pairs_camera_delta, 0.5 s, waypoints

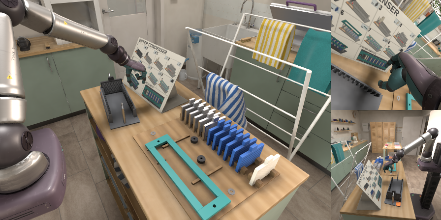R -136 -134 993, 0 81 59, 90 -26 36, 30, tips 15 16 125, 15 77 126, 6 44 74, -10 40 66, -21 39 59. Base. Camera 639, 0 -81 -59

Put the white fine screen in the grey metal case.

position x=+163 y=+88 z=-117 rotation rx=+0.0 ry=-1.2 rz=-1.2 grip=-1 thumb thumb_x=+0 thumb_y=+0 thumb_z=+0 index index_x=+0 index_y=+0 index_z=+0 middle middle_x=+0 middle_y=+0 middle_z=+0 ring ring_x=+0 ring_y=+0 ring_z=+0 little little_x=+0 little_y=+0 little_z=+0 | base forward=+0 left=+0 turn_left=+0.0
